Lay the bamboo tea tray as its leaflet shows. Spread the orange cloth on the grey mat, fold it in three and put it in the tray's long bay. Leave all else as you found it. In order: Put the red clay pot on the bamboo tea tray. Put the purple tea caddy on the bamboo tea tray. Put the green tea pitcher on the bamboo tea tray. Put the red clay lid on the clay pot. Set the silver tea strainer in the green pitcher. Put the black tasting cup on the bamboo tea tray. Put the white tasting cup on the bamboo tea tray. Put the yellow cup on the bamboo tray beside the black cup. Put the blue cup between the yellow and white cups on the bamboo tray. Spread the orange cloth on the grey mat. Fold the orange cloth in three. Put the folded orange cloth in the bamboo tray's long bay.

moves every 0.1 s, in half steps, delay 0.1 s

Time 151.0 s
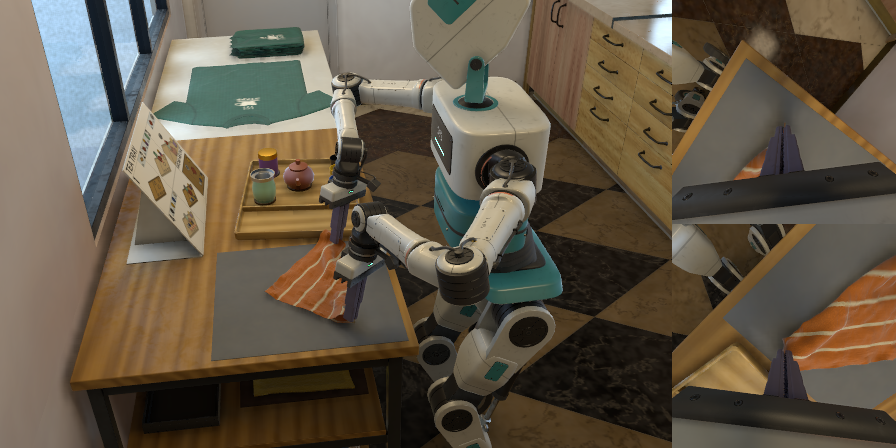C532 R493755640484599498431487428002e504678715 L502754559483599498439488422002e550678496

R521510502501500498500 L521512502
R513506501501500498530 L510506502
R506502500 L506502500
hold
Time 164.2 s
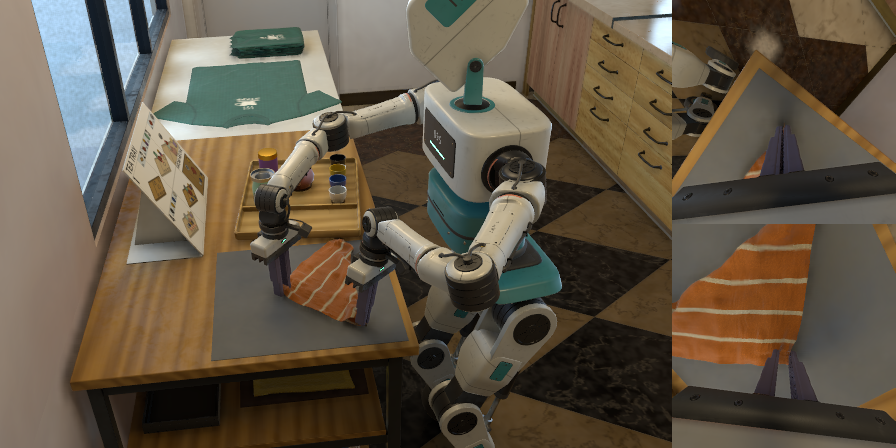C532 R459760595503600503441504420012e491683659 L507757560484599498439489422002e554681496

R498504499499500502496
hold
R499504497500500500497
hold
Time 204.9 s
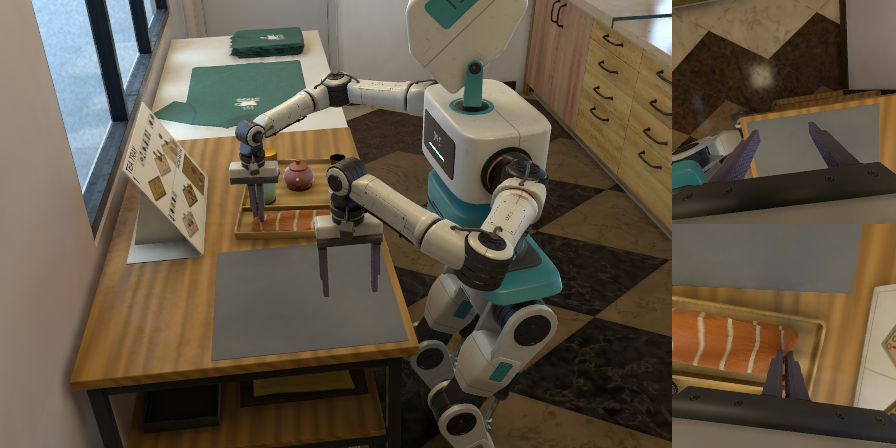C532 R438756671500600500400500499005e496677718 L501719540500600500401500489090e557669494

hold
hold
hold
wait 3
R500494500
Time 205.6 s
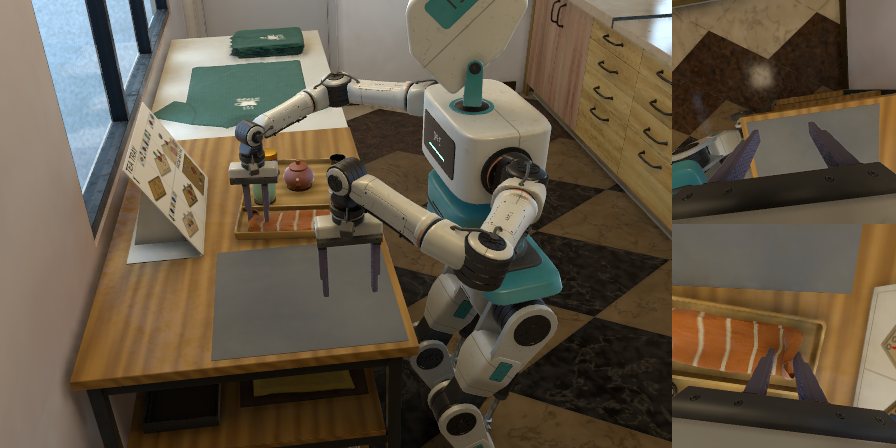C532 R438756671500600500400500499034e496677718 L501719540500600500401500489090e557669494

R500484500
R500470500
R502458501
R508444501
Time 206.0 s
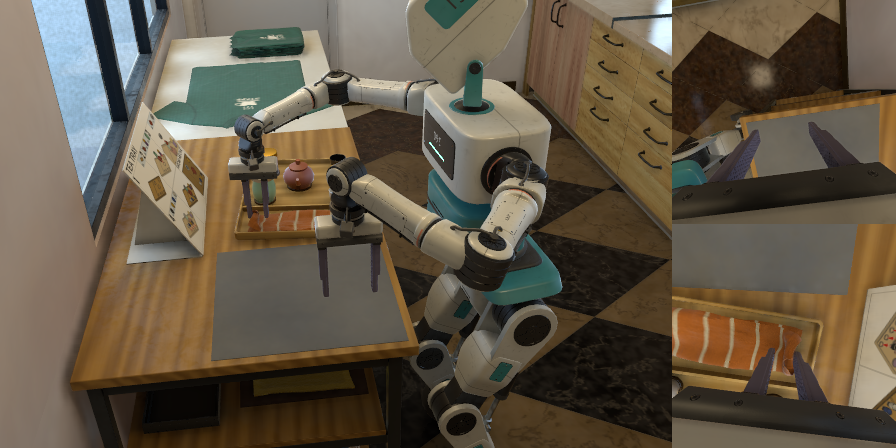C532 R438751671500600500400500499034e496676718 L501719540500600500401500489090e557669494

R516430502500500500540
R525422502500500500540
R534418501500500500540
R538416503500500500540
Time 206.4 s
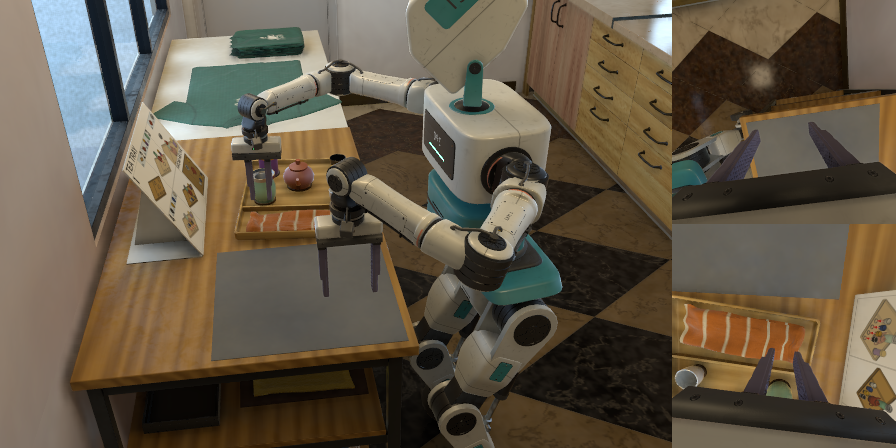C532 R442735672499600500400499499034e498670721 L501719540500600500401500489090e557669494

R542416504501500498540
R538426503501500498539
R532440502
R521458502
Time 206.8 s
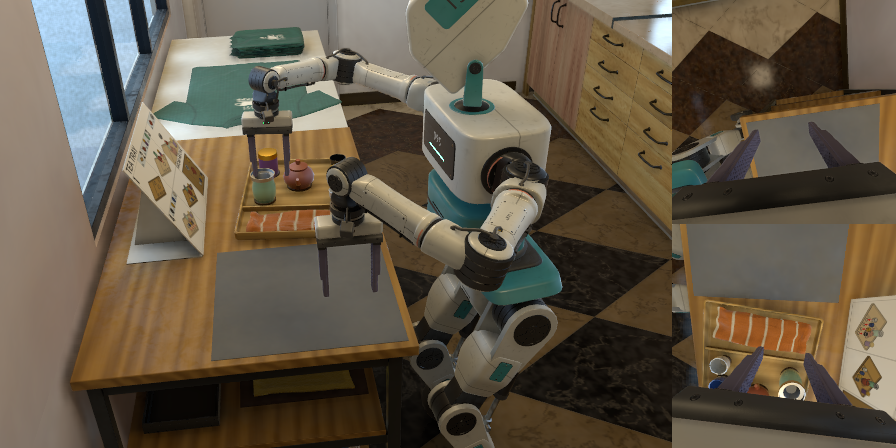C532 R450718673499600500400499499080e502664726 L501719540500600500401500489090e557669494

R513474501
R506490500
hold
hold
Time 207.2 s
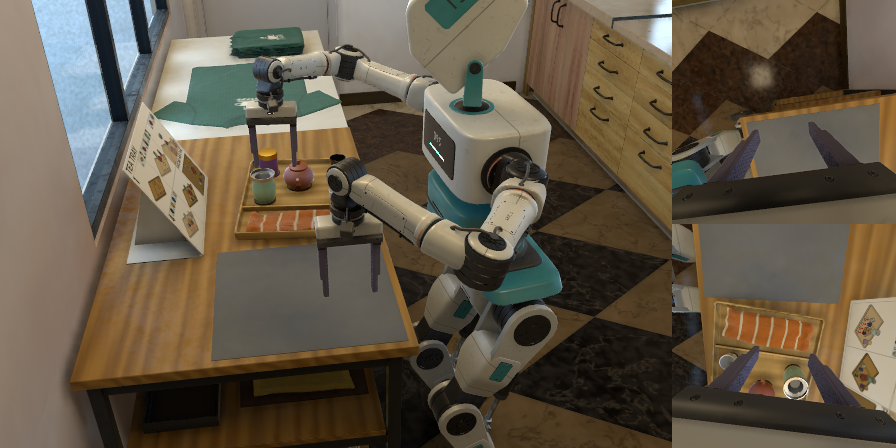C532 R453713673500600500400500499090e503662727 L501719540500600500401500489090e557669494

hold
hold
hold
hold
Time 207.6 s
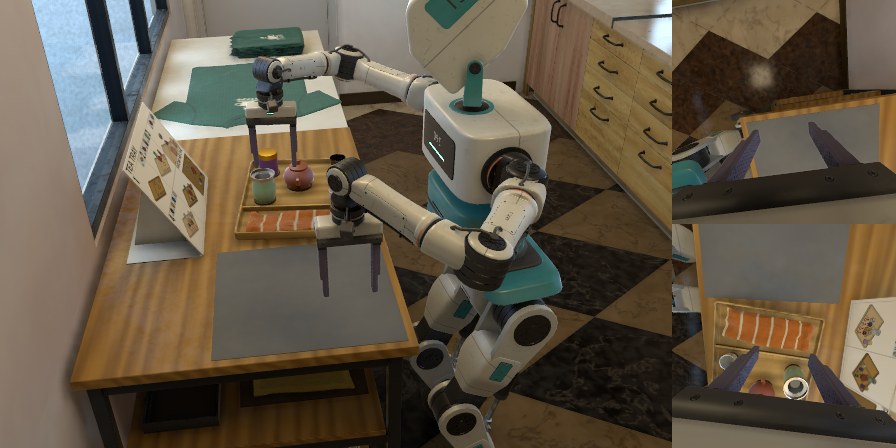C532 R453713673500600500400500499090e503662727 L501719540500600500401500489090e557669494

hold
hold
hold
hold
